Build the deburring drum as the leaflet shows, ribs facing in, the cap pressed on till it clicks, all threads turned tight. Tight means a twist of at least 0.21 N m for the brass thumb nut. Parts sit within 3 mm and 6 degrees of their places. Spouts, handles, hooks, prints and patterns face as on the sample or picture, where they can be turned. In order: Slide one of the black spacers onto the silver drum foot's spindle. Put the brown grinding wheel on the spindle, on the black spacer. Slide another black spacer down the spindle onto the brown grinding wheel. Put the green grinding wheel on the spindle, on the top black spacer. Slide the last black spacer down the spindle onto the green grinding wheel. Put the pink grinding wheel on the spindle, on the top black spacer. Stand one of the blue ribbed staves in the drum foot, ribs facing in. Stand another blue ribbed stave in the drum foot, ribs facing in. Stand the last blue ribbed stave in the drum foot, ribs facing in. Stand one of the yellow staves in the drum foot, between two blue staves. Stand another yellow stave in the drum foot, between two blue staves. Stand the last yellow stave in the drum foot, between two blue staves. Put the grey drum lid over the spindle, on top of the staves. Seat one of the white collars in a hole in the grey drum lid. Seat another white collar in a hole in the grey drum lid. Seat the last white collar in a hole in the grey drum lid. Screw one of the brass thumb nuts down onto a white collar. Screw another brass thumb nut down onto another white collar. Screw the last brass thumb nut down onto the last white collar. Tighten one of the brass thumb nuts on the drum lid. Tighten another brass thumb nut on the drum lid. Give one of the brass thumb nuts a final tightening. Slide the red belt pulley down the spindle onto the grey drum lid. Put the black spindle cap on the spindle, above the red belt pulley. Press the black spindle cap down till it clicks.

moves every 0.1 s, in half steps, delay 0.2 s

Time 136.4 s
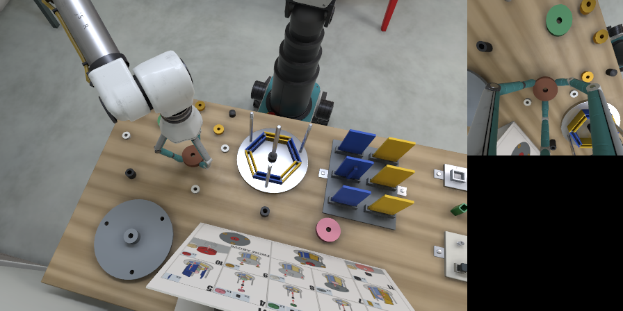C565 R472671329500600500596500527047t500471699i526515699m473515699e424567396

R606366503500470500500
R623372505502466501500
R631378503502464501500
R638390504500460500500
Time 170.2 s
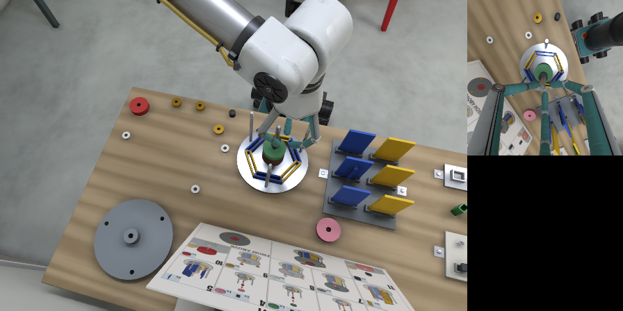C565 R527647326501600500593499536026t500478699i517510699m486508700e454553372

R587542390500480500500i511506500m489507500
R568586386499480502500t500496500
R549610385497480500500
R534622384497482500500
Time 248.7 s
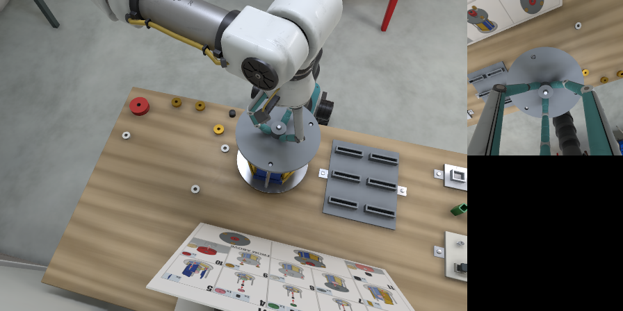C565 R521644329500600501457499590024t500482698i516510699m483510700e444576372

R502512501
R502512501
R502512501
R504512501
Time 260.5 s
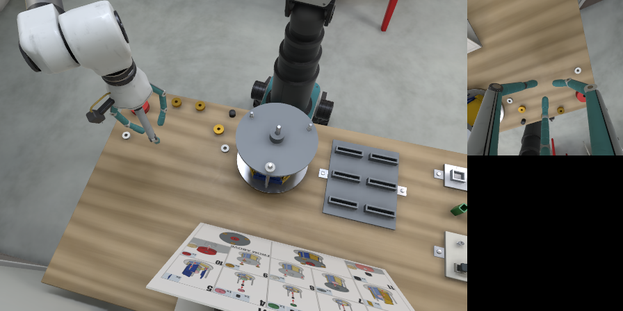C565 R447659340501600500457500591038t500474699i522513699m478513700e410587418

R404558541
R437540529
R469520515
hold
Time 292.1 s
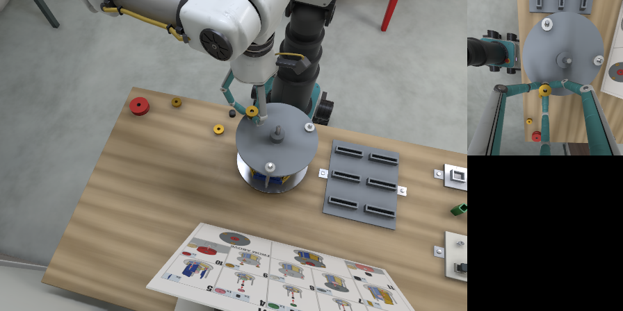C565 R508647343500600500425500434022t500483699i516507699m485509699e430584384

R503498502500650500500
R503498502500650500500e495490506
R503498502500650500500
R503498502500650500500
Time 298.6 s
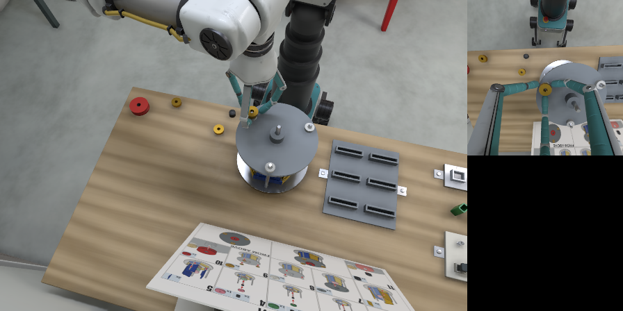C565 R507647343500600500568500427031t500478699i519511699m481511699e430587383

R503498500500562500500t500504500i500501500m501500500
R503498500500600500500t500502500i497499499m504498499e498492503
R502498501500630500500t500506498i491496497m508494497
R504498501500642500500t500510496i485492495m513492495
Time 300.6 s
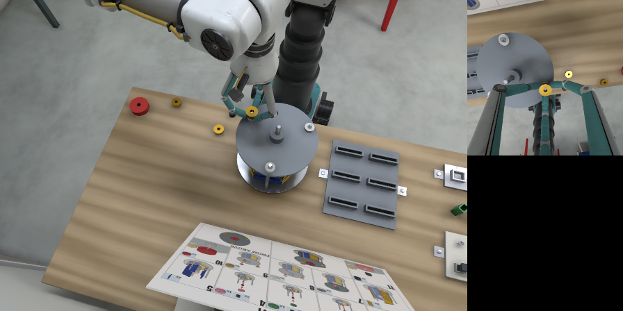C565 R508647343500600500449500586021t500483698i515508699m486509699e430581384

R502498501500650500500
R502498501500650500500e494486508
R502498501500650500500
R500498503500648500500
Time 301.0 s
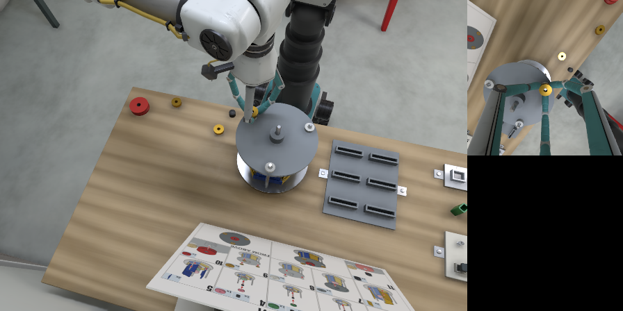C565 R508647343500600500530500595022t500483698i516509699m486509699e430579385

R500498503502648501500
R502498501500648500500
R503498502500650500500e498482506
R503498502500642500500
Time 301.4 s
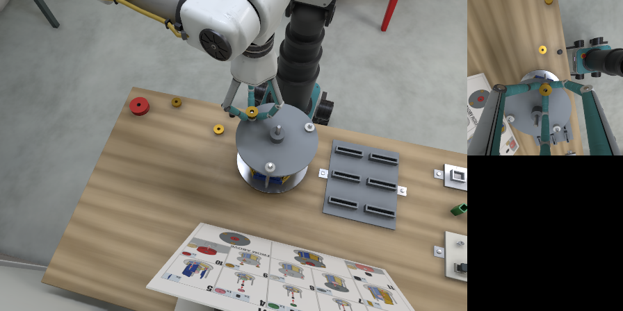C565 R508647343500600500590500543022t500483698i516508699m486509699e430576385

R503498502500604500500
R503498502
R503498502500522500500
hold
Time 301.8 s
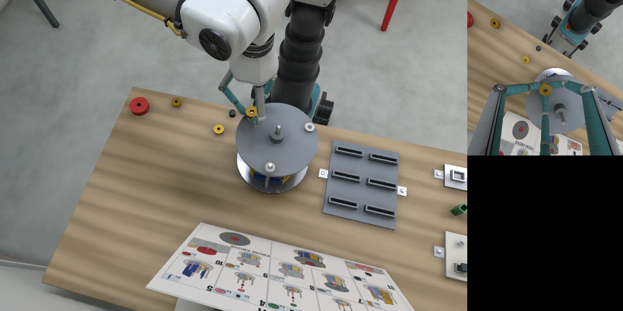C565 R507647343500600500595500467021t500483698i516508699m486509699e430573385

hold
hold
R503496502500496500500t500504499i493496498m506497498
R503496502500486500500t500499500i500500501m500500501
R503496502500450500500i501500500m499501500
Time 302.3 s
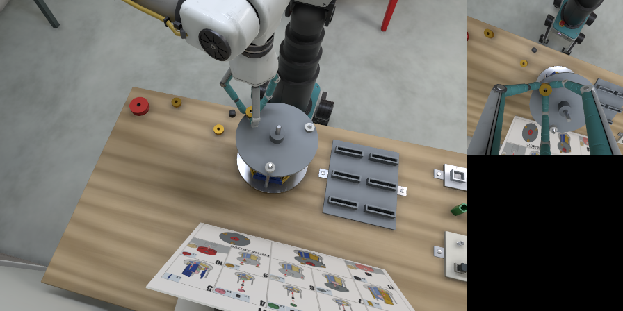C565 R507647343500600500591500458021t500483698i516508699m486509699e430573385

R503498502500410500500t500499500i501501500m499501500
R503498502500380500500t500498500i502501499m499501499
R504498501500366500500
R504496501499362502500t500499500m500501500e497512500
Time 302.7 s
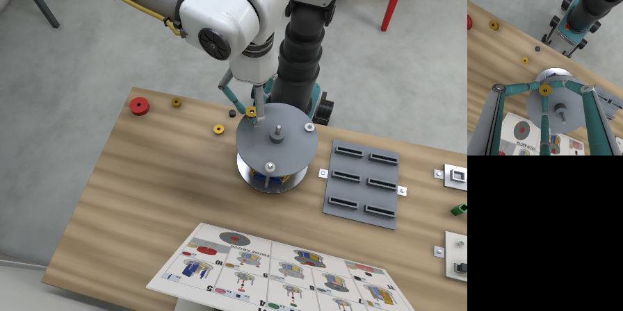C565 R508647343500600500598500479026t500481699i517509700m483509700e430574385

R504498501499360502500t500499500i501501500m498502500
R503498500499360502500
R502498501500358500500t500499500m498501500
R502498501500358500500t500499501
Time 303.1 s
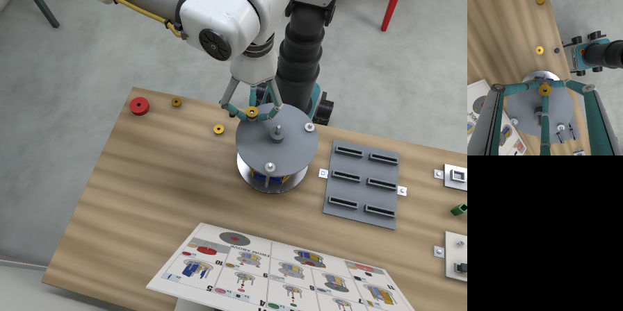C565 R508647343500600500586500551029t500479699i519510699m483511699e430576385

R502498501500360500500t500499501e496512502
R503498502500360500500
R503498502499360502500i501501501
R503498502500360500500
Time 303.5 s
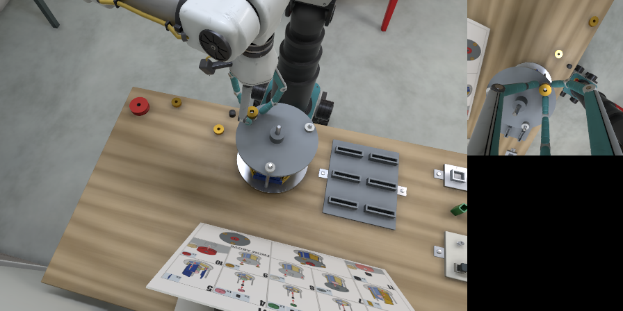C565 R508647343500600500524500597032t500478700i519511699m481512699e430579385

R503498502500360500500
R502498501500360500500e499510502
R503498500500360500500
R503498500498358499500
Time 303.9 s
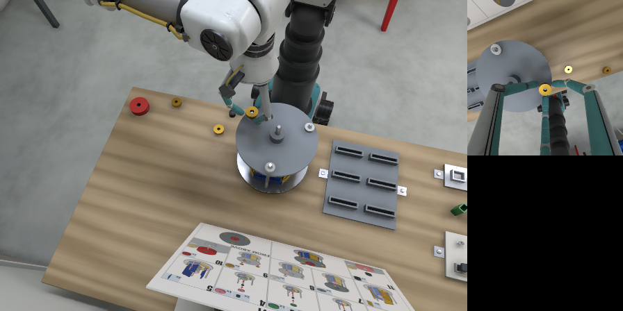C565 R508647343500600501449500586033t500477700i520512700m481512699e430581384

R503498502498358499500
R502498501500360500500
R502498501499360502500e495508504
R503498502499360502500
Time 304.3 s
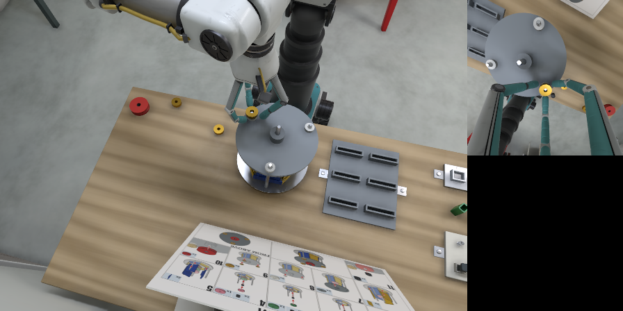C565 R508647343500600500403500525033t500477700i520512700m481512699e430582384

R504498501500360500500
R503498502500360500500
R503498500500360500500
R503498500500358500500e499508502
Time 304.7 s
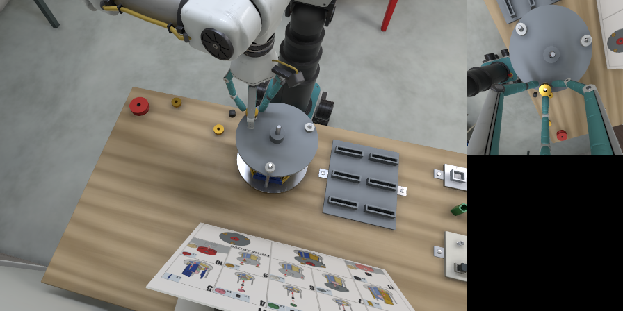C565 R508647343500600500414500450033t500477700i520512700m481512699e430583384

R502498501500358500500
R502498501500360500500
R503498502500360500500
R503498502500360500500
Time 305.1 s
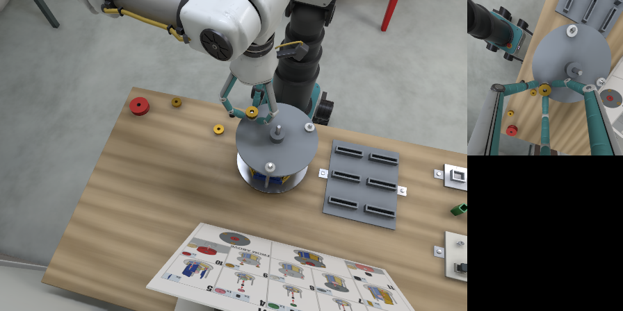C565 R508647343500600500474500403033t500477700i520512700m481512699e430585383

R503498502499366502500e499504502
R503498500499402502500
hold
hold
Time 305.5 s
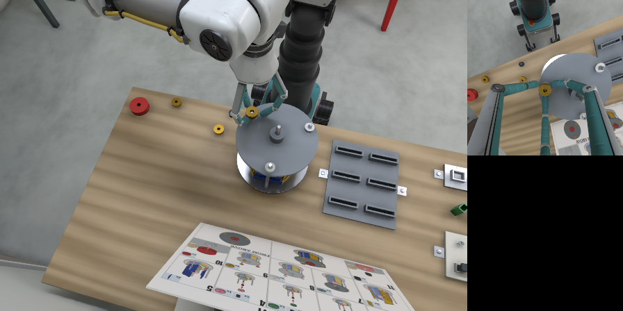C565 R508647343500600500549500413033t500477700i520512700m481512699e430587383

hold
R503498502
R503498502500500500500
Rt500505500i495497500m503497501
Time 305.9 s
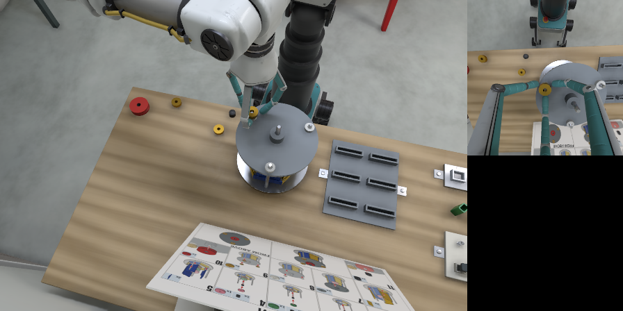C565 R508647343500600500568500427033t500477700i520512700m481512699e430586383

R503498502500504500500
R502498501500510500500t500505500i495497500m504497500
R502498501500516500500t500501500i499499500m506497500
R503498500500542500500t500503499i496497498m505498498
R504498501500580500500t500507497i490494496m509494496
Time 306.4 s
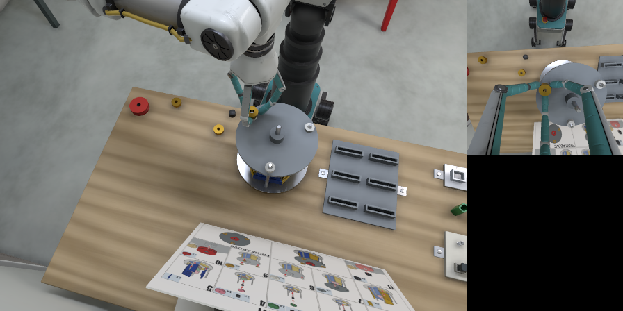C565 R508647343500600500566500425024t500482700i516509700m484509700e430586383

R503498502500618500500t500509497i488494496m509493496
R503498502500638500500i488496497
R503498502500646500500i489496497m508492497e496492505
R503498502500648500500
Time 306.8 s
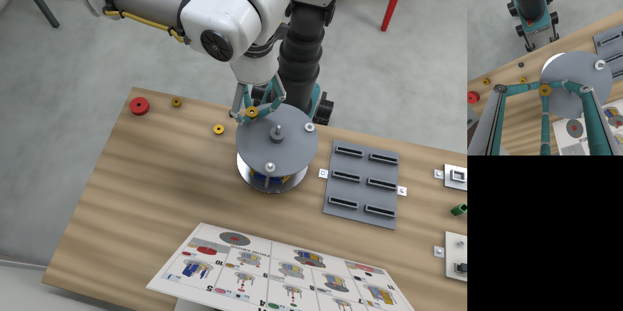C565 R508647343500600500528500404022t500483699i515508699m486510699e430586383

R503498502500650500500i490494497
R503498502500650500500
R503498502500650500500e495490506
R503498502500648500500
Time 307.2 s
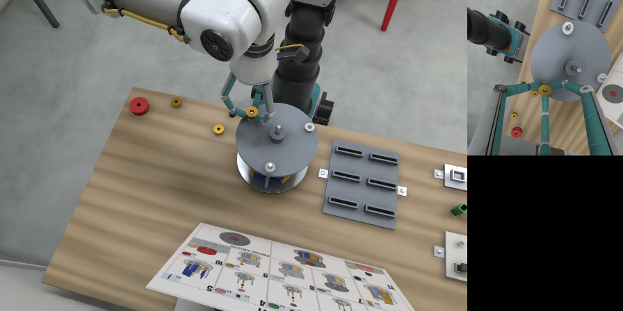C565 R508647343500600500448500414022t500483699i515509700m485509700e430585383

R503498502500648500500i489494496m510491496
R503498502500648500500
R504498501500650500500t500508498i488493496
R504498501500650500500t500510497i487493495m511490495e496488505
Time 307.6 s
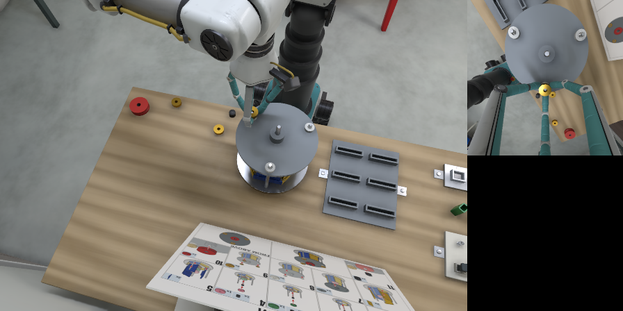C565 R508647343500600500402500480022t500483699i515509700m485509700e430583384

R504498501500650500500i486492495m512489495
R503498502500650500500t500511497
R504498501500650500500
R504498501500650500500
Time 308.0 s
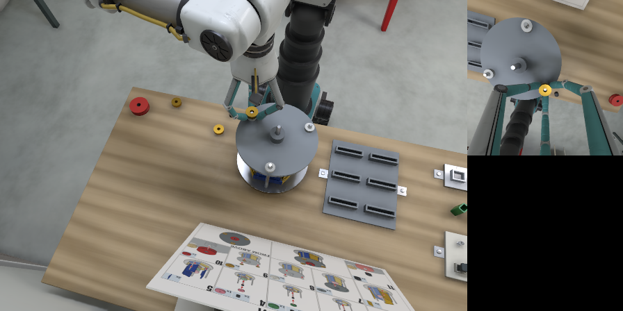C565 R508647343500600500419500559022t500483699i515509700m485509700e430582384

R504498501500648500500m512489495e495488506
R503498500500648500500
R503498500500648500500
R503498500500650500500
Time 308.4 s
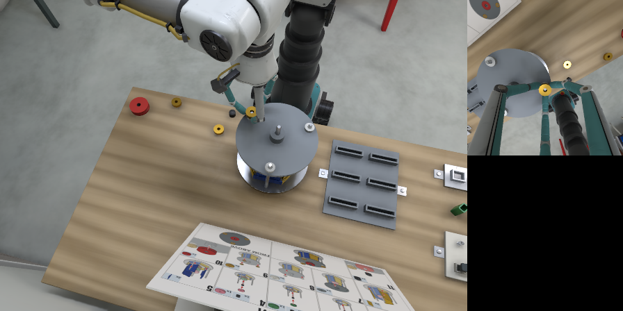C565 R508647343500600500489500599021t500483699i515509700m486509699e430580384

R503498500500650500500
R503498502500650500500e498486506
R503498502500650500500
R502498501500650500500
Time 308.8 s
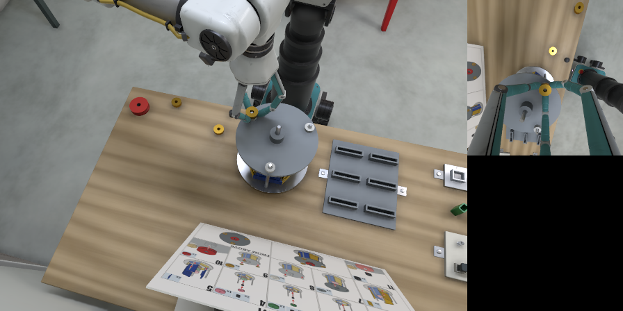C565 R508647343500600500566500575021t500483699i515509700m486509699e430578385

R503498500500650500500
R503498500500648500500e498482506
R502498501500624500500m511488495
R502498501500580500500
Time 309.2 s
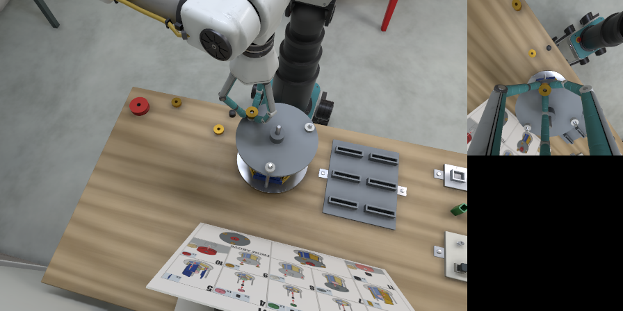C565 R508648343500600500600500502021t500483699i515509700m485509699e430576385

hold
hold
Rt500508498i490494497m508491497
hold
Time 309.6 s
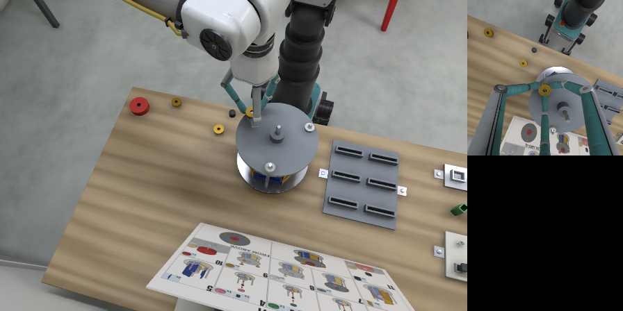C565 R508648343500600500591500459021t500483699i515509700m485508700e430573385

Rt500506498i493496497m506493497
R502496501t500502499i497498499m502498499
Rt500499500i501500500m500500499
R502492501t500499500i501501500m499500500
R503486502t500498500i501501500m499500500
R503474502t500498500i502501500m498501500
R500460503500496500500t500495500i505502500m495503500
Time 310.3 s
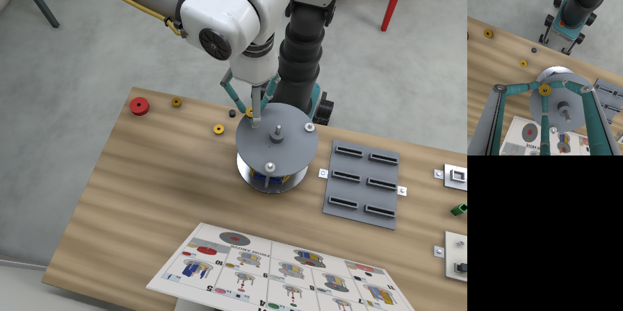C565 R508647343500600500591500458026t500481699i517510700m483509700e430573385

R489442509500478500500t500492500i508504500m492505500
R474430518500456500500t500493500m494504500
R455438532500424500500
R439460540502400501500
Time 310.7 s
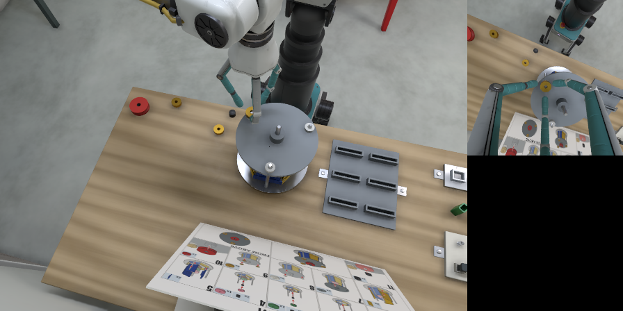C565 R507641344500600500593500464041t500473699i523513700m476513700e430571386

R427490546502382501500
R422516550500374503500
R421542551499370502500e441550588
R421560551500370500500e444552595
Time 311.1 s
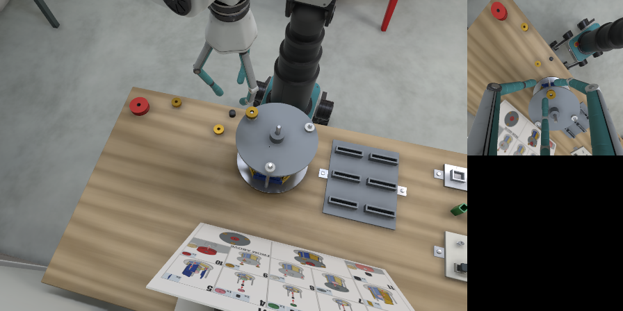C565 R497635350500600500599499517045t500471700i525515700m475515700e423571395

R421574551500368500500e446556602
R422580550502368501500e453552602
R422584550499368502500
R422584550499370502500
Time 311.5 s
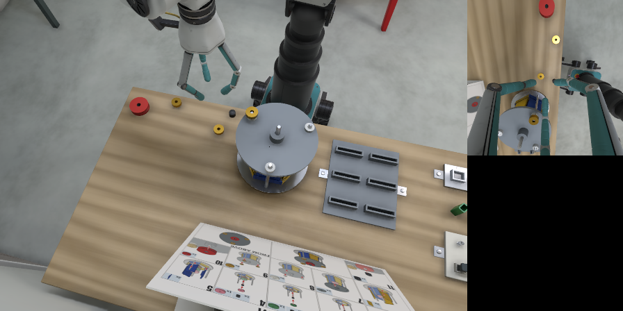C565 R483645358501600500562499578045t500471700i525515700m475515700e414579409

R423586553499370502500
R421584551499370502500
R425582549499374502500
R430576546500382500500
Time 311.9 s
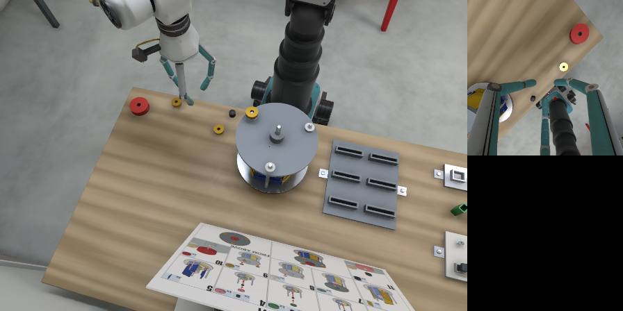C565 R470659366500600500495500600045t500471700i525515700m475515700e408587426

R446560537502406501500
R461542526500432500500
R479522515499460502500
hold
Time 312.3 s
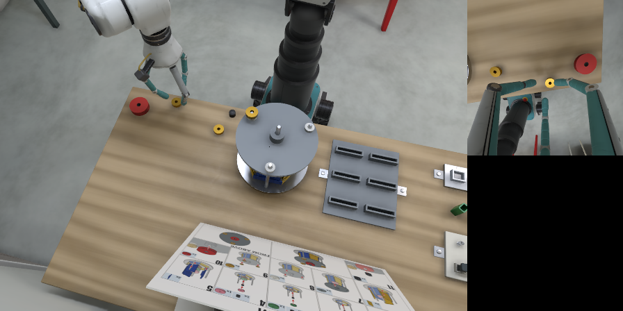C565 R459671373501600500438500578045t500471700i525515700m475515700e406592442

hold
hold
hold
R503512500t500503500i497498500m503498500
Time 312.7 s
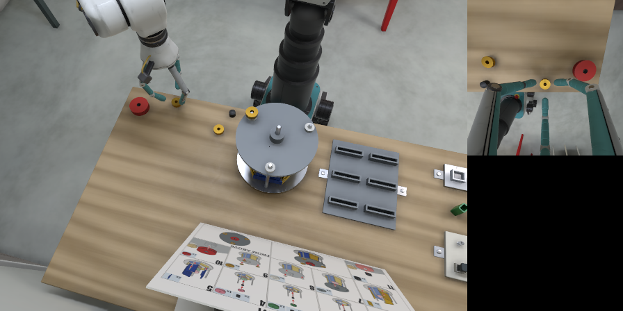C565 R457673374500600500429500570045t500471700i525515700m475515700e406593446

R503528500t500505500i495497500m505497500
R503540500t500505500i495497500m505497500e500506500
R503542500t500505500i495497500m505497500
R503532500t500505500i495497500m505497500
R503520500t500505500i495497500m505497500
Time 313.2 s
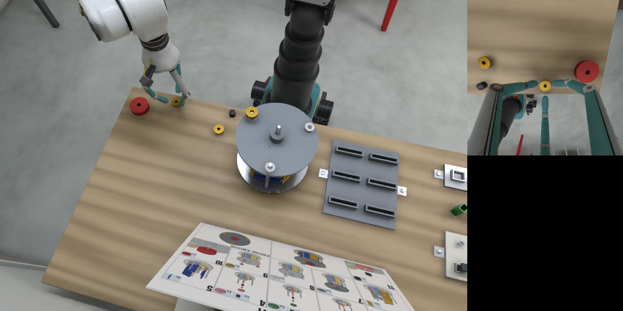C565 R457677374500600500429500570035t500476699i521512700m479512700e406594445

Rt500505500i495497500m505497500
R502502501t500501500i499500500m501500500
Rt500504499i494496498m506497498
Rt500508497i488493495m511493495
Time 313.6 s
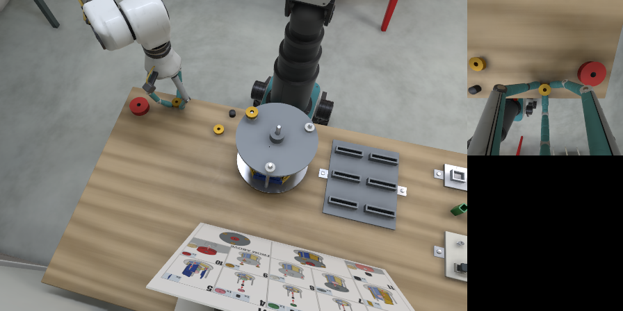C565 R457681374500600500429500570024t500481700i516509700m484509700e406594445

Rt500511496i485491494m515491494
hold
Ri486492495
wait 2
R503490502
R504478501
R509456494500492500500
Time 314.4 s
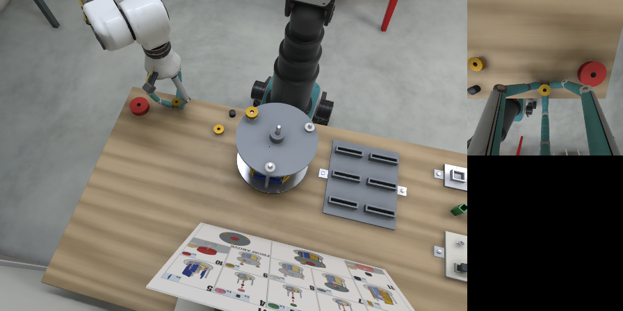C565 R457681374500600500429500570022t500483699i515508699m485509699e406594445

R519436484500478500500
R540420462500448500500
R562410438500418500500e508474410
R583408417502390501500e518470370
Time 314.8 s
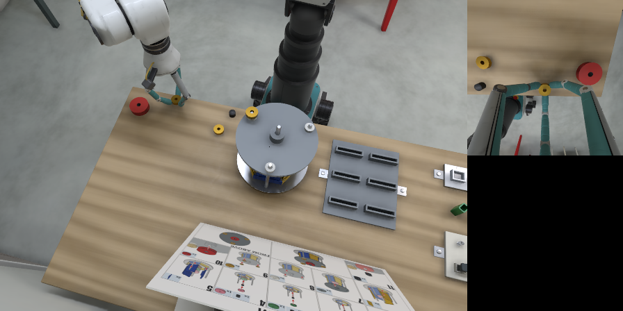C565 R458676373500600500426500567022t500483699i515508700m485509699e406593444

R597406403502372501500e529466351
R605408396500362500500e542464346
R606406394500358500500
R608406395500356500500
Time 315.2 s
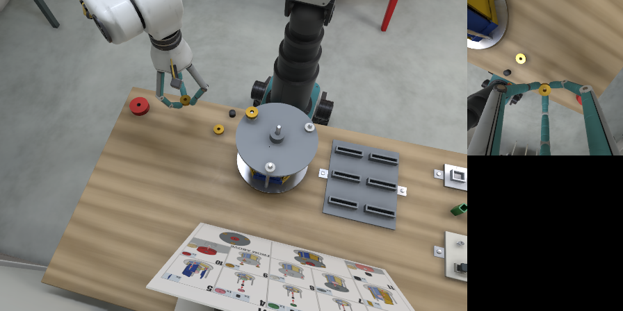C565 R469662361500600500402500521022t500483699i515508700m485509699e408589425

R608408395498354499500
R608414395498354499500i485493495m514490495
R606422394498356499500e589464380
R606440394498356499500
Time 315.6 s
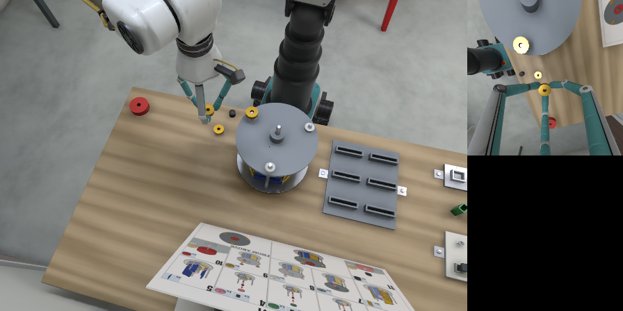C565 R485647344500600501417500445022t500483699i515508700m485509699e419582400

R606462394500356500500
R603492399498362499500
R594516408497372500500
R573532429497400500500
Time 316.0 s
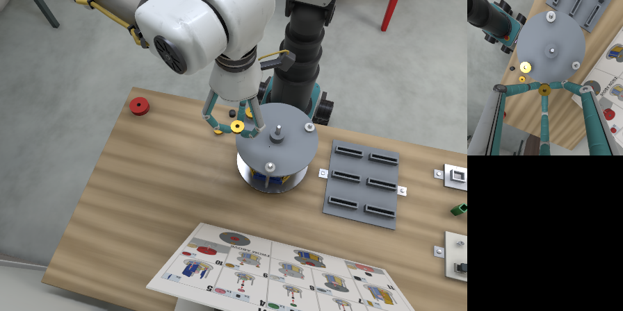C565 R502637326500600501482501402022t500483699i514509699m484508700e434578380

R550536452497430500500i487492495m515492494
R528526476498462499500
R513514489498482499500
hold
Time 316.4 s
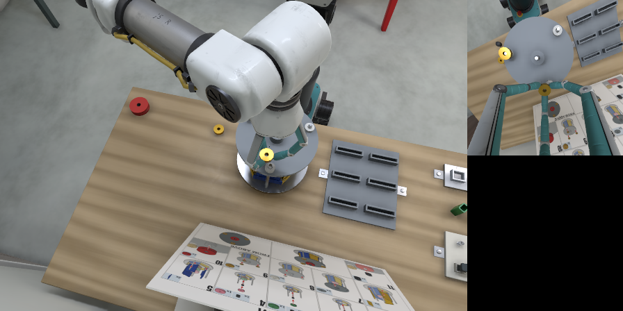C565 R515641313500600501542501409022t500483699i514509699m484508700e447580369

hold
hold
hold
R503500502
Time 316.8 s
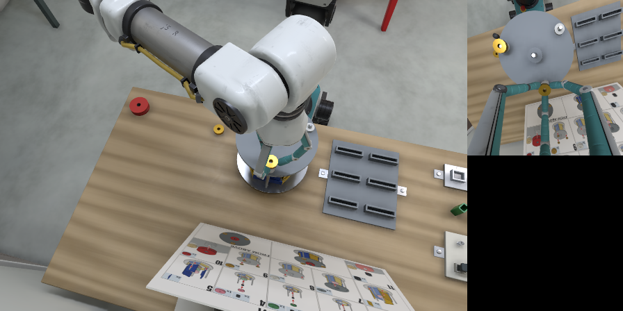C565 R516643312500600500549500413021t500483699i514509699m485509699e448581368

R505502504
R505504504
R503506502
R503510502
R502512501
R502514501
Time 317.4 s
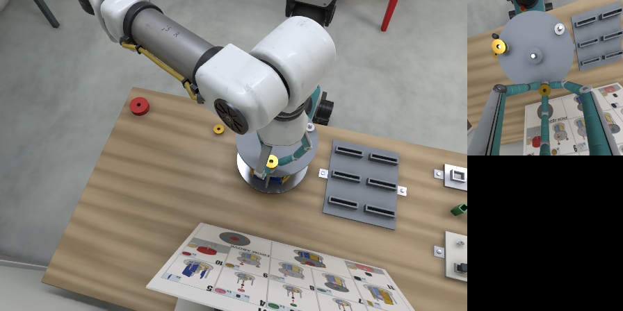C565 R517644312500600500549500413021t500483699i514509699m485509699e448582368

R502510501
R503506502
hold
hold
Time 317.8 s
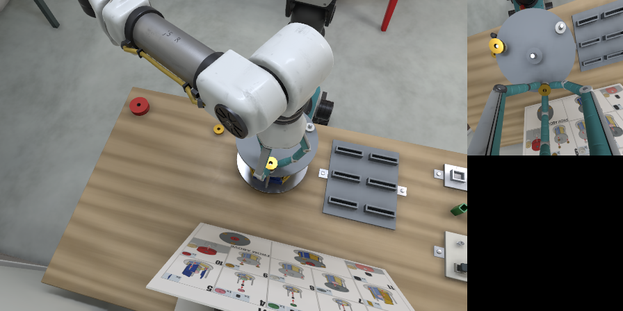C565 R516646312500600500549500413021t500483699i514509699m485509699e448583368

R503500500500544500500
R503500500500588500500
R503500500500624500500
R503500500500636500500e500492500
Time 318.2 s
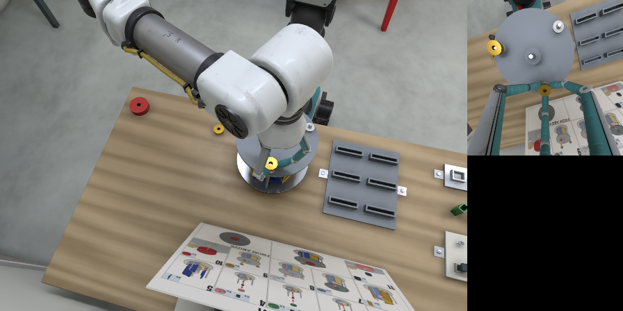C565 R516646312500600500540500409021t500483699i514508699m485509699e448583368

R503500500500640500500
R503500500500642500500
R503500500500644500500
R503500500500644500500
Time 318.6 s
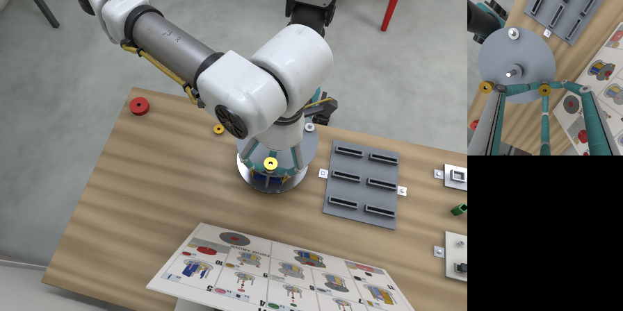C565 R516646311500600500468500405021t500483699i514508699m485509699e448582368

R503500500500642500500
R503500500500642500500i486492495m514490495
R503500500500642500500
R503500500500642500500
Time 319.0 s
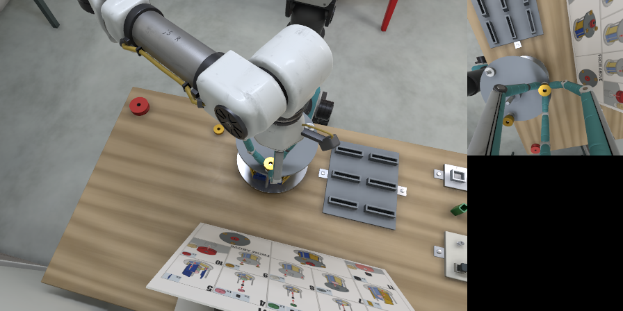C565 R516646311500600500410500456021t500483699i515508699m485509699e448581368

R502500501500642500500
R502500501500642500500e499492502
R502500501500642500500
R502500501500644500500
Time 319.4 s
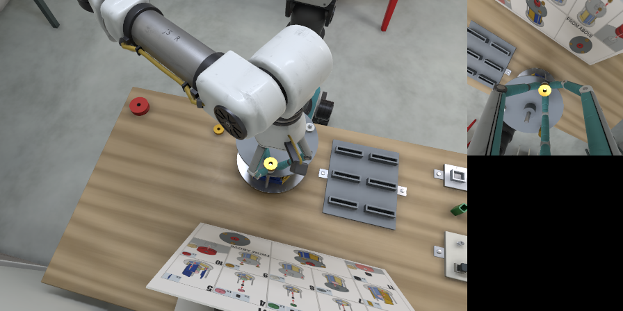C565 R516646311500600500405500532021t500483699i515508699m485509699e448581368

R502500501500642500500
R502500501500642500500
R502500501500642500500
R502500501500642500500
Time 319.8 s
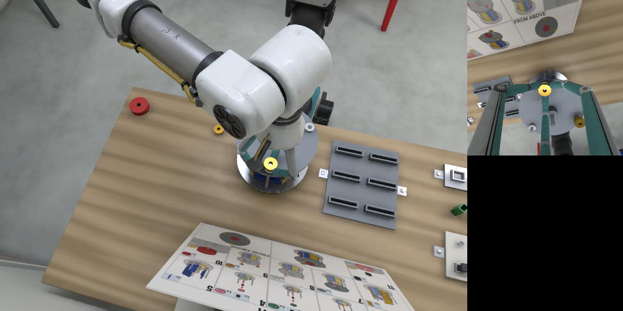C565 R516646312500600500456500590021t500483699i515508699m485509699e448579368

R502500501500642500500m513489495
R502500501500642500500e498488503
R503500502500642500500
R503500502500642500500
